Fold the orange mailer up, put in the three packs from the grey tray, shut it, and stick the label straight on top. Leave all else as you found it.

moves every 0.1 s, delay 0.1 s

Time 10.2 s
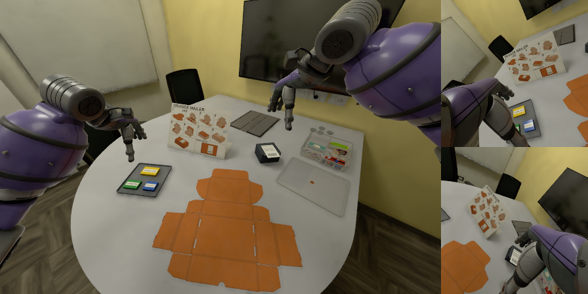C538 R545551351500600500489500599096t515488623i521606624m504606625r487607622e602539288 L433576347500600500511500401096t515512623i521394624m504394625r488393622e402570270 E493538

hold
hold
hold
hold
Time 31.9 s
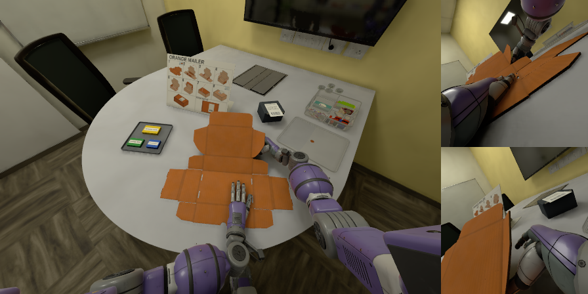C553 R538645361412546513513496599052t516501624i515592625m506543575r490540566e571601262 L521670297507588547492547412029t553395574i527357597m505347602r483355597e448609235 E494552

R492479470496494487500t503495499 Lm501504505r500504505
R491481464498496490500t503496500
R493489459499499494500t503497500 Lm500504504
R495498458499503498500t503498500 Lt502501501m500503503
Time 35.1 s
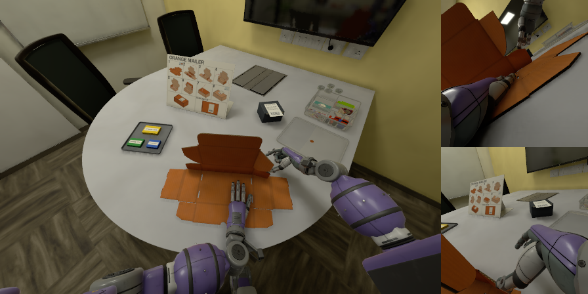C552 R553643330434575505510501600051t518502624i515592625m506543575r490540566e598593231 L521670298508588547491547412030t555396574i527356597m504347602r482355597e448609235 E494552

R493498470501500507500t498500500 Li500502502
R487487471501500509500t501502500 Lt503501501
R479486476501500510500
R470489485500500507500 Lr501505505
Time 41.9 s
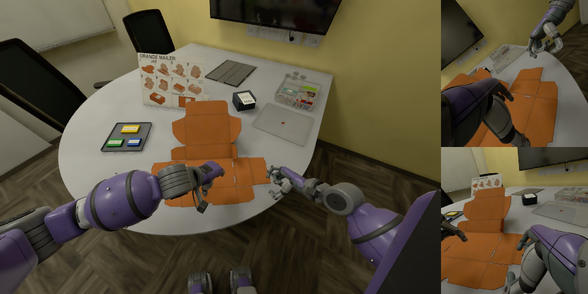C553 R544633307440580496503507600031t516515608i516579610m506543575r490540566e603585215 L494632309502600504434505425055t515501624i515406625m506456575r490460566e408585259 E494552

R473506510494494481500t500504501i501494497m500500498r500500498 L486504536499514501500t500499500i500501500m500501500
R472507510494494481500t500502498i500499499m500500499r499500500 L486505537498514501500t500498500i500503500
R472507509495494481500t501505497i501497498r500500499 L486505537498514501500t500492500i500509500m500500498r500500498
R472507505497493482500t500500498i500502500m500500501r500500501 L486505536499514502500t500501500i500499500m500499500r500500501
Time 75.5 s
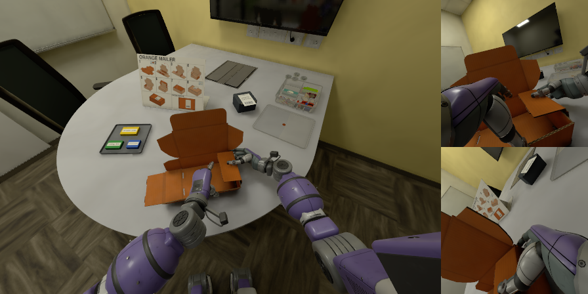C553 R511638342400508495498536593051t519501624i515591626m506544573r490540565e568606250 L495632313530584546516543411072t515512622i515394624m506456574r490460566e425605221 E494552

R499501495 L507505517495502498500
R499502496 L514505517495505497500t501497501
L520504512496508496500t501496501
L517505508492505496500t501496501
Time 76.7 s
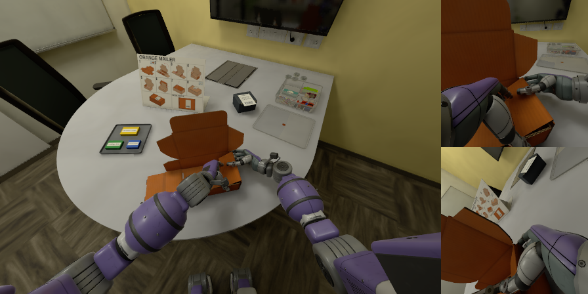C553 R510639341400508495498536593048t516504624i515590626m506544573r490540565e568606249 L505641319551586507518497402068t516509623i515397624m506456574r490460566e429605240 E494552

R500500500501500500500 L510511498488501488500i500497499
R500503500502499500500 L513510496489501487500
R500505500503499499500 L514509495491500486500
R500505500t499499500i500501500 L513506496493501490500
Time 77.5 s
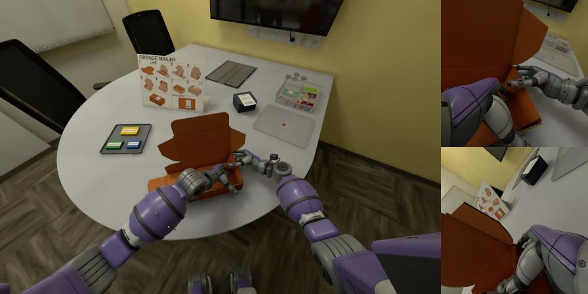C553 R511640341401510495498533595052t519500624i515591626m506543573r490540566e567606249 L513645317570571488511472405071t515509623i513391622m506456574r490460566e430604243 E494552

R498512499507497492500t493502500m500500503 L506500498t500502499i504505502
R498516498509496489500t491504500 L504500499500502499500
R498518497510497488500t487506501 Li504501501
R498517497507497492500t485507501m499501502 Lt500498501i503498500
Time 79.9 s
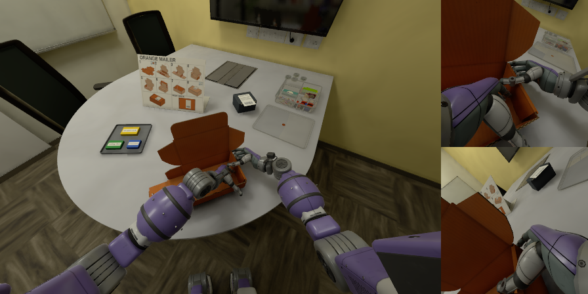C552 R511642343404527493499524597051t523501625i515591626m506543575r490540566e570605252 L517645316570570487513470406074t515513623i514392623m506456574r490460566e434605245 E494552

Rt472510497m500501499
Rt471511497 Li506496498
Rt470511497
hold
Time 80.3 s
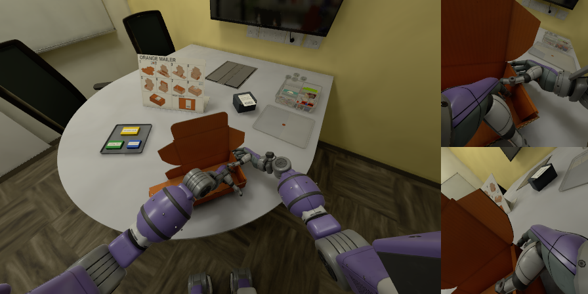C552 R511642343405529492499523597052t524501624i515591626m506544575r490540566e570605252 L517645316570570487513470406074t515513623i515392623m506456574r490460566e434605244 E494552

Rt470511498
L499496502500501501500
L486487497497497504500e489497501
L474479499495495507500t500494502i500504502
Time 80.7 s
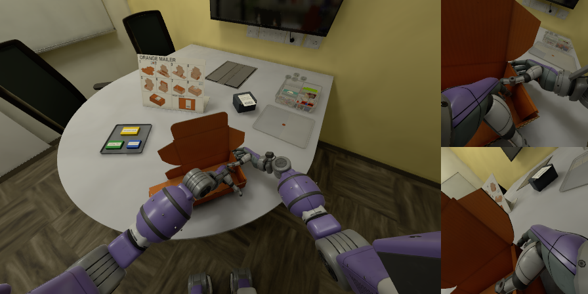C552 R511642342405530492499523597053t524499624i515591626m506544574r490540566e570605252 L515643315569571487515468406074t515513623i519392623m506456574r490460566e433605244 E494552

Rt470513498 L468477511498495508500t500489501i496511502
L472482523502496507500t500487501i496513502
L479492528507495505500
Rt470515498 L488503525511494503500i500505500
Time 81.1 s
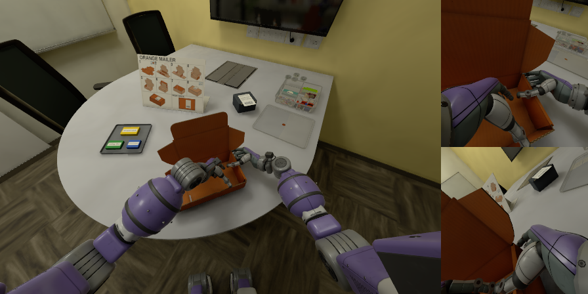C552 R511642342405530492499523597054t523498624i515591626m506544574r490540566e570605252 L504637322563577494525472407054t515499626i515405625m506456574r490460566e428603247 E494552

L496512515515494502500t500498500i500510501m500500499r500500499
Rt471516497 L502516506517494501500t500508498i500501500m500500501r500500501
L506518502517494501500t500502499i500499500m500500501r500500501
R498516494501500506500t471516497 L512520504515494499500t500495500i500505500m501500500r500500499
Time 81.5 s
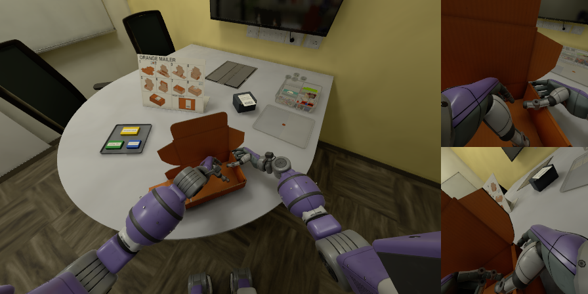C552 R511642342405530492499522597051t523501624i515591626m506544574r490540566e570605252 L504642326561577516534493406054t515502625i515409626m506456575r490460566e433606239 E494552

R498511494497502510500 L524524510510497495500t500501500i500499500m501500500r500500499
R499505495494503514500 L529524511506499493500t500499500i500499500m500500499r501500500
R499500496494503516500t472512497 L520514508i500496499m499500500r500500501
R498498496496502514500 L508504503500499498500e506500502
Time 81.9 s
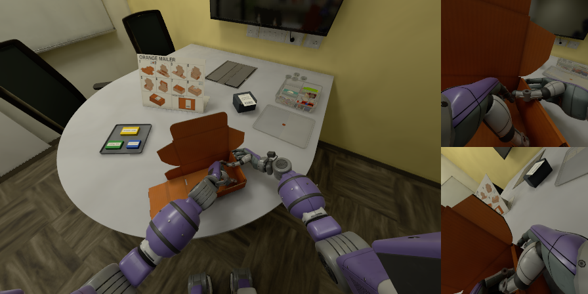C553 R511640341402517493499532595047t513505624i515591626m506544573r490540566e569605250 L513650329566571525536500407051t515499625i515410626m506456574r490460566e443609235 E494552

Rt479508497m500499501 L504500503
Rt484506498 L507501503
Rt487504498m500498502 L510501504
R499507497503499500500t488504498 L511501504i502498501
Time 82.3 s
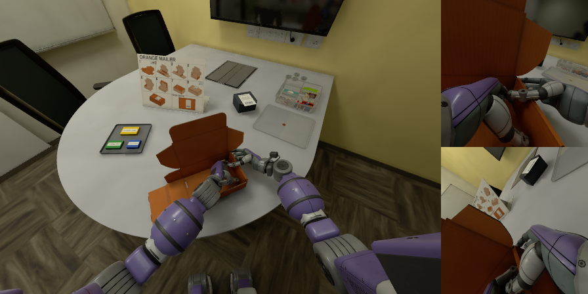C553 R511638341401511495499534594046t506507624i515591626m506544573r490540566e569606250 L515649330566571526537500407050t515498625i513409625m506456574r490460566e445609236 E494552

R499513497506498496500t489504498
R498518496509496492500t490503498
R498523496511495489500t491503498 Li504498500
R499524495510496490500t491504499m499500503
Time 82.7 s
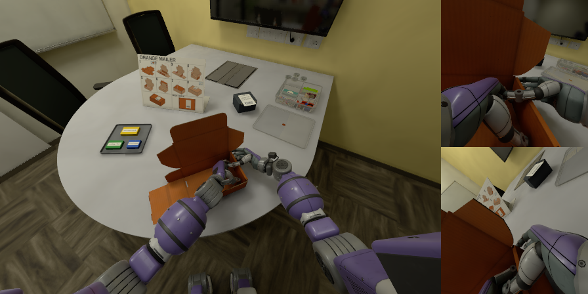C552 R511640342402520494499527596050t513502625i515591626m506542572r490540566e569606251 L516650331565571526538500407051t514498625i513409626m506456574r490460566e447609237 E494552

R499521495506497495500m499500503
Rt481508499 Lt501500499i505499500
Rm500501501 L505499503501502499500
Rt478510499
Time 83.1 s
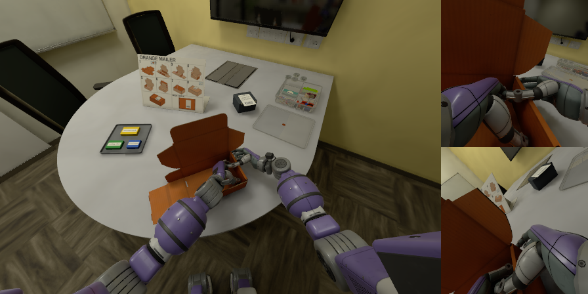C552 R511642342404528492499524597053t524499624i515591626m506542575r490540566e569605252 L516650331565571526537500407051t515498624i513408625m506456574r490460566e447609237 E494552

Rt477510499 Li505500501
Rt476511499 Li506500501
Rt475511499m501501500 Lt500500501
Rt474511498 Li506500501
Rt473512498 Li506500501
R499515495504500502500t473512498 B500499501
Rt472512498 Li506500501 B499497503
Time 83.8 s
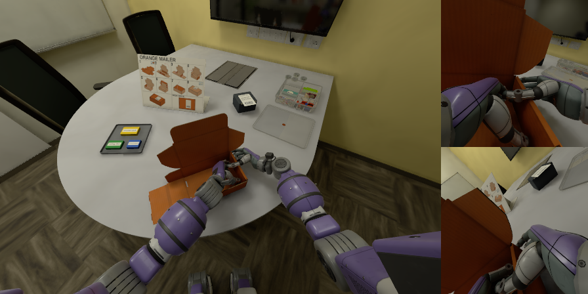C552 R511642342404528492499524597053t522500624i515591626m507544575r490540566e570605252 L516650331565571526538500407051t515498625i514408625m506456574r490460566e447609237 E494552

R499515496t472513497 L505498504501503499500i506500501 B498496505
R499515496503501502500 L505498504501504499500 B498494507
Rm499499500 L505498505 B497493509
R499515496504501502500 L504498505501504500500i506501501 B497491511
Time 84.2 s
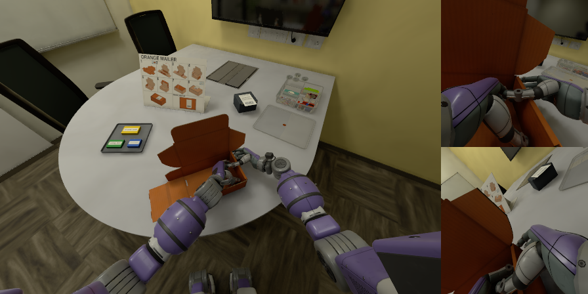C552 R511642343404529493501524597052t522501624i515591626m507544574r490540566e570605252 L516650331566571526537500407051t515498625i515407626m506456574r490460566e446609238 E494552

R499515496504501503500t472512498 L505498505501505500500 B496490512
R498515496503502503500m500499500 L504498505501505499500i505501500 B496489514
R499515497503503503500 L505498505500505499500 B495488515
R499515497503503503500 L505498505500506499500 B495487516
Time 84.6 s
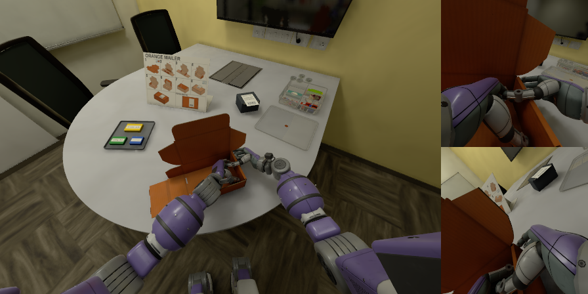C552 R511642343405530497504523597053t522500624i515591626m506544574r490540566e569605251 L515650332566571523533500406051t515498625i516408626m506456574r490460566e444608240 E494552

R498515497503503503500t471515497 L504498505501506499500 B495486518
R498516497502503503500 L504498505501506499500 B495485519
R498516497502503504500t472515497 L504498505501506499500 B494484519
R498516497502504504500m501499501 L504499505501506500500 B494484519
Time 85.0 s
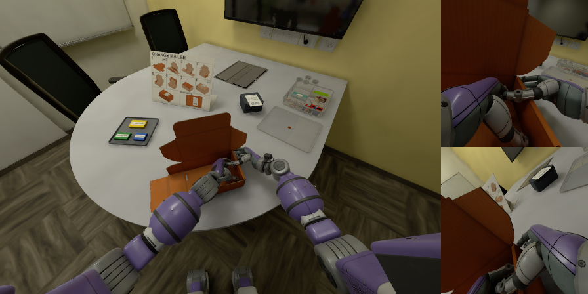C552 R512642345405531502509522597052t522500624i515591626m506544574r490540566e569606250 L515650333568571519528500404051t515498625i516408625m506456574r490460566e441607243 E494552

R498516497502504504500 L505499505501506499500 B494484520
R498516497501504504500 L505498505500506499500i503502501 B494484520
R498516498500504505500 L504498506500506499500 B494484520
R498516497500505506500 L504499506500506499500 B494484520
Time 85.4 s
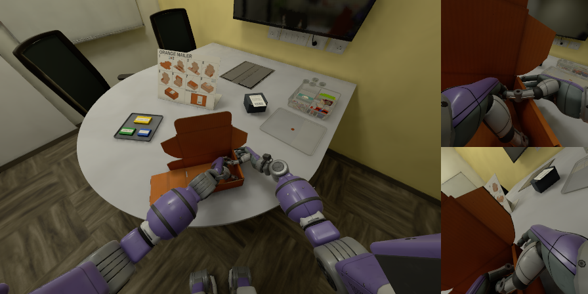C552 R512642346406533507514519597051t523501624i515591626m507543574r490540566e569606249 L515650334569571515522500402051t515498625i516407626m506456574r490460566e438605247 E494552

R498516497500505507500t471513498e486505493 L504499505501506499500 B494484520
R498516497499505508500 L504499505501506500500i503502500 B494484520
R498516497498505508500 L505499505500505500500 B494485519
R497516497498505509500m499499501 L504499505500505499500 B495486518
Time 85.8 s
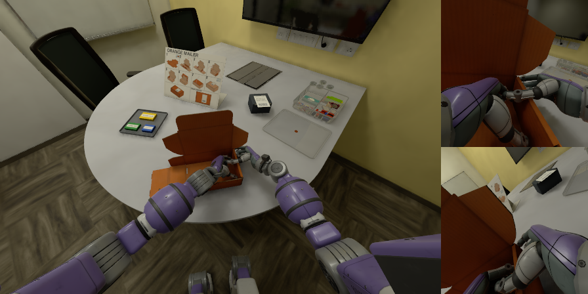C552 R513642348407534512519517597052t524500624i515591626m507543574r490540566e570606248 L515650335569571512516500401051t515498625i516408625m506456574r490460566e436603252 E494552

R497516497498505509500 L504499504500505499500i503503500 B495487516
R497516497498505508500 L504499504500505499500 B495488515
R497517497497505508500t470514498 L504499504 B495489514
R497517496497505509500 L504499503501504499500i502503501 B496490512
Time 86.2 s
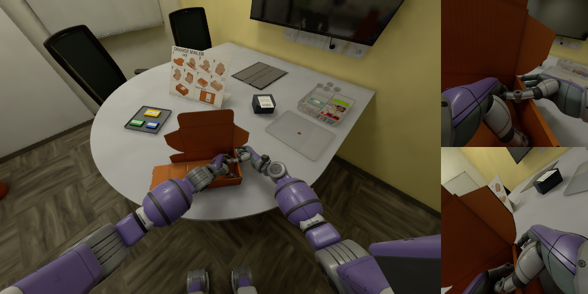C552 R514642349407534516523516596052t524500625i515591626m506543574r490540566e569606247 L515650336570571508512500401051t514498625i516407625m506456574r490460566e434601255 E494552

R496517496t471515497m500500502 L504499503i502504501 B497491511
R496517496498504508500 L504499503500503500500t502501499 B498493509
L504500503500503500500 B498494507
R496517496m501500502 B498496505
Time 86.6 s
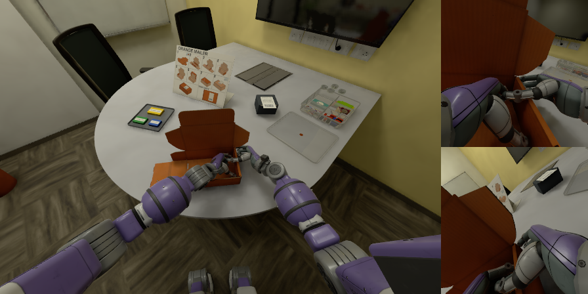C552 R514642349407533519525517595051t524502624i515591626m506543574r490540566e568607247 L515650337570571507509500400051t514498624i515408625m506456574r490460566e433600257 E494552

R496517495497503508500 L504500502500502499500 B499497504
R496517495 Lt502499501
Rt470512498
Rt470511498 Li502503501
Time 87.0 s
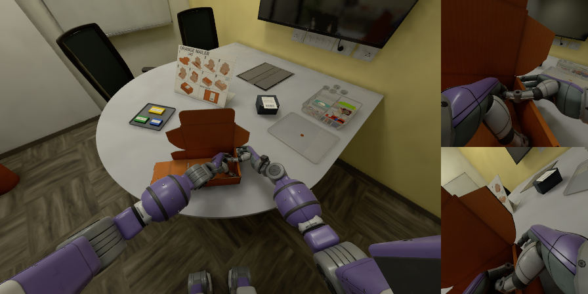C552 R514642349408533520527517595050t524502624i515591626m507543573r490540566e568607246 L515650337570571506508500400052t514499624i515409625m506456574r490460566e432599258 E494552

hold
Rm499500503
hold
R495516495498502507500
Lt503499500
Li503502501
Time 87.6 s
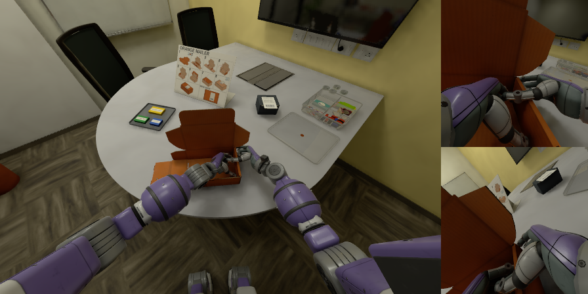C552 R514642349408533520527517595052t524500625i515591626m506543574r490540566e568607246 L515650337570571506508500400051t515499624i515409626m506456574r490460566e432599258 E494552

hold
L504500501
R500502502500500500500 L500501502500500500500i502502500
Rt471514497 Le507506492
R499503502t471513497m501500502 L501501502e513510486
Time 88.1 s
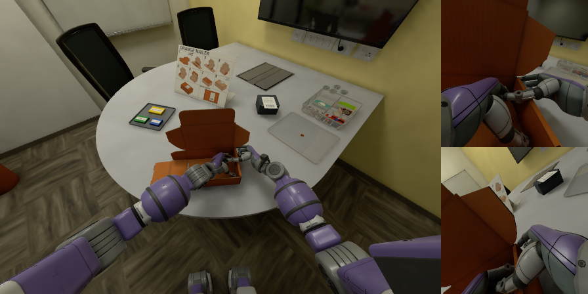C552 R515641350409537519527517595051t517502625i515591626m506543575r490540566e569606246 L515650337570571506508501400050t517498624i517410626m506456574r490460566e432599257 E494552

Rt478513497 Lt498500500i499498500e517511484
Le518510484
Le519509484
Rt481512497 Li499498499
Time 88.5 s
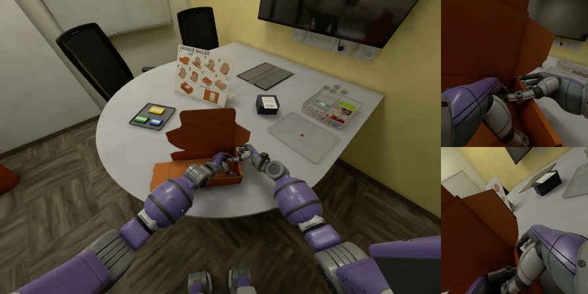C552 R515641350409535521529518594050t513502624i515591626m507543575r490540566e568607246 L515650337570571506508501400051t515498624i516409626m506456574r490460566e440605250 E494552

Le507503495
Rm499500501
Rt482511498
Li500501500
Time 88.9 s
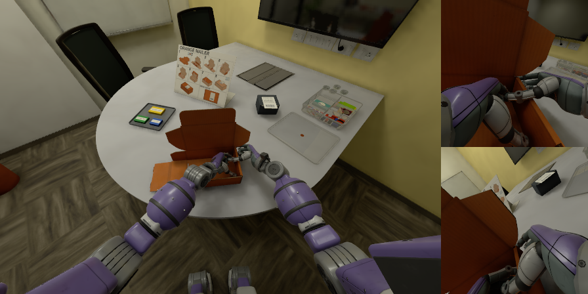C552 R515641350409535521529518594050t513503624i515591626m506544575r490540566e568607246 L515650337570571506508501400051t515498624i515407625m506456574r490460566e442605248 E494552

R498507498501498502500t483511498 L499502501
R499506498499500506500m500499501 L492500499499499502500
R499504499496502511500t485511499 L484497497499498504500
R499503499494504513500 L480494496499499505500
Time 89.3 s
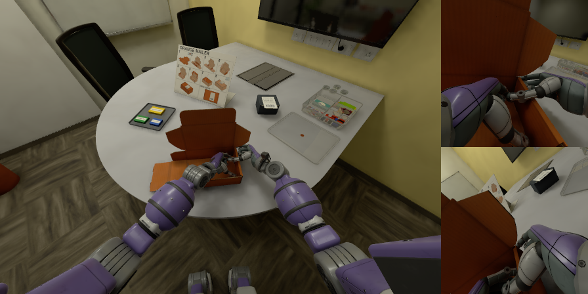C553 R515640350407529522530525592050t510503624i515591626m506544575r490540566e567607245 L512649336568573507509500400051t515498624i515408625m506456574r490460566e440606246 E494552

R500501499494504514500t489511499m500499500 L481492497499500506500
R500500499494504513500t492510499 L483491498499500506500
R500499500493504513500 L484491498499500506500
R501497503492503510500t499504500 L483491497499500506500
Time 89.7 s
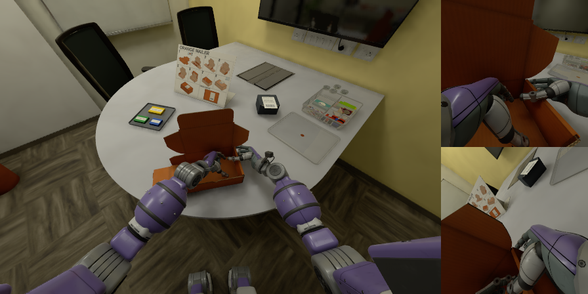C553 R515639350405517526531538587044t503508624i515591626m506543575r490540566e566607244 L505646335563578506510500400051t515498624i515408625m506456574r490460566e436605245 E494552

R502494506491502506500t503502501m501500499 L483489497499500506500
R502492509491501504500t506499501 L484489496499500505500
R506493509491500503500t510493501 L484489496500500504500
R523496504495495502500t510492501 L485489495500500504500
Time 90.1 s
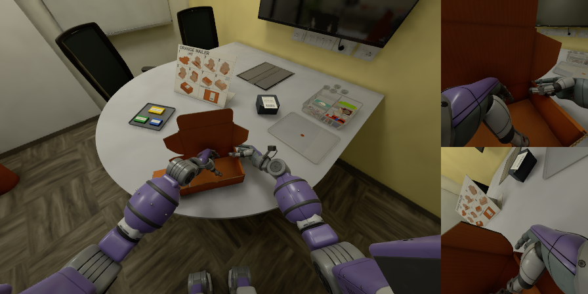C553 R515637352404512527529551581042t506510624i515591626m507543574r490540566e566607246 L498641334557582506510500400051t515498624i515408625m506456574r490460566e432604244 E494552

R540498496501489501500t507493500m499500500 L485488495499500503500
R537497488508487499500 L486487495499500503500
R522496483513488497500 L487487495
R509497479515490495500 L486488495500500502500
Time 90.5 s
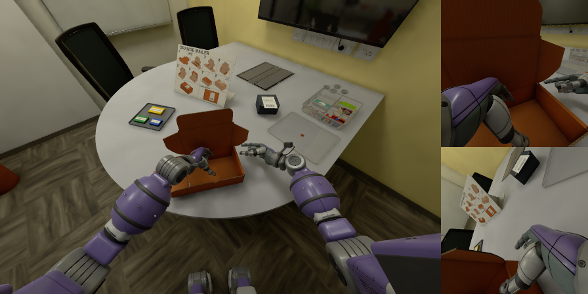C553 R528635348401512512516545588050t515502625i515591626m506543574r490540566e575604247 L491635331552585505510500401051t515498624i515408625m506456574r490460566e425603242 E494552

R504496478515490495500 L485490495
R503496478515490495500 L484491495
R503496478515490494500 L483492495
R502496478515491494500 L483494496500501498500
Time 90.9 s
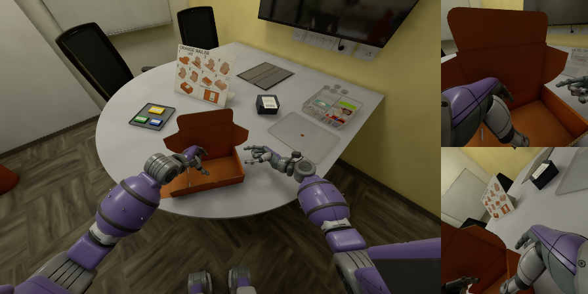C553 R530633339402519502506524597051t515502625i515591626m506543574r490540566e577604242 L484631329552586506510500401051t515498624i515408625m506456574r490460566e420601240 E494552

R502496477516491494500 L481496496e480491494
R500496478515491494500 L480498496500500497500e479490493
R495495481512492492500 L480500496500500496500e481491491
R485495487508494488500 L480501496500500496500
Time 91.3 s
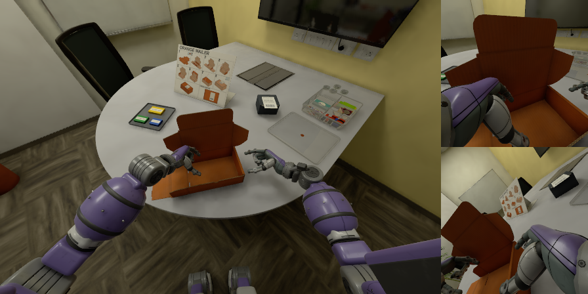C553 R530631330404529495496504600051t515502625i515591626m506543574r490540566e578604236 L477629328555583505510500400051t515498624i515408625m506456574r490460566e412597237 E494552

R474495491504497484500 L479501496500500496500
R468493494502499481500 L478501497500500495500
R467494496501500481500 L478502497500500495500
R468497500502500482500e493503507 L479501499501500496500
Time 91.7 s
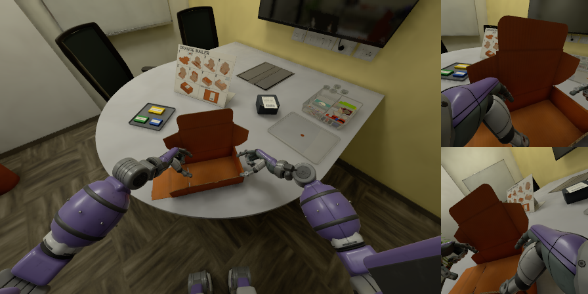C553 R519630327415552494493501600051t515502625i515591626m506543574r490540566e581603234 L468630327560580506509500400051t515498624i515408625m506456574r490460566e405593233 E494552

R468500505502500481500e480508511 L480501501500500497500
R468503508502500481500 L480502503500500497500
R468507510502500481500 L480502504500500497500
R468518512502500481500 L481502506
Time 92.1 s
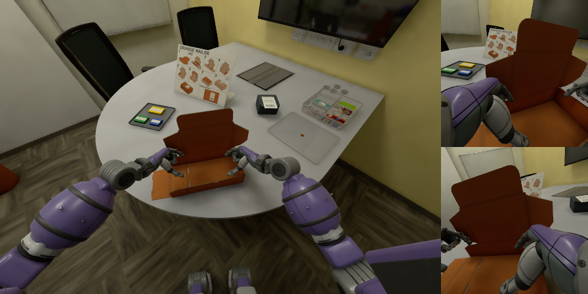C553 R506632330431572495493500600051t515502625i515591626m506543574r490540566e571606240 L460630327564577506509500400051t515498624i515408625m506456574r490460566e399588232 E494552

R469530513502500482500 L482502508500500498500
R473541510501500485500e477502516 L483502510
R478545505501500489500e488499515 L483503511500500499500
R488540502501501493500e498498512 L483502512501500499500
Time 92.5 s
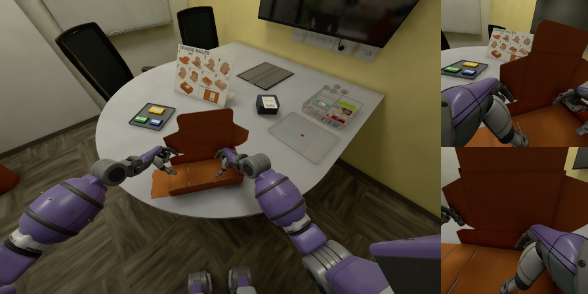C553 R495647334448585496493500600051t515502625i515591626m506543574r490540566e561608247 L453631331565575506509500400051t515498624i515409625m506456574r490460566e397585235 E494552

R496530500 L484502511
R501515500 L489501507500500499500
R501512497t499503500
Ri499501499
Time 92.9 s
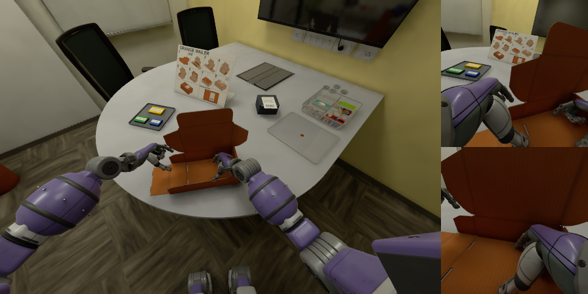C553 R494652336449586498494499600053t517499624i516591626m506543574r490540566e561607250 L448631335567574506509500400051t515498624i515409625m506456574r490460566e396584237 E494552

Rt497504500i498502499
Rt496505501
hold
Rt495506501i497501500 L497506505500497500500
R500512497500500499500 L493517512500493500500
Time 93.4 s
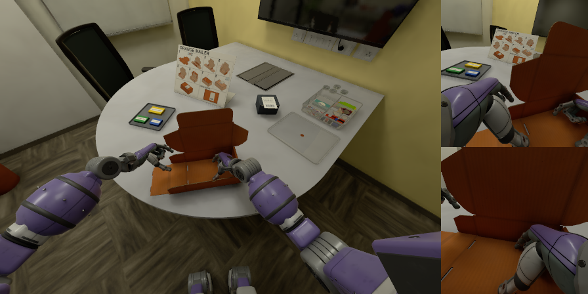C553 R494652335449586497494500600053t517500624i516592625m506543574r490540566e562607250 L448632335566574507511500401051t515498624i515409625m506456574r490460566e396585237 E494552

Rt495506500 L494526511500492500500
Rt494506500 L498530503
Rt494507500i497501500 L504525489500498498500
L509514477501499493500
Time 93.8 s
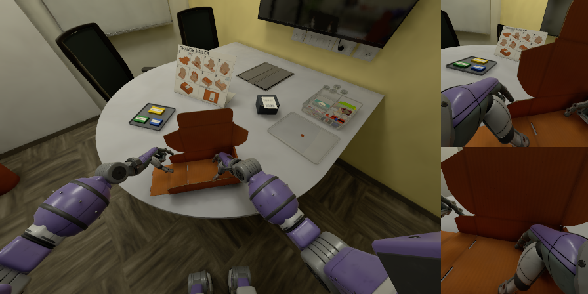C553 R494652335449586497493499600053t517500624i515592625m506543574r490540566e562607250 L447642337566574512518500402051t515498624i515409625m506456574r490460566e400588238 E494552

Rt493508500 L515505472502500490500
R501512498 L523503473502500491500
L530502482501500494500
Rt493508501 L535501492i501502501
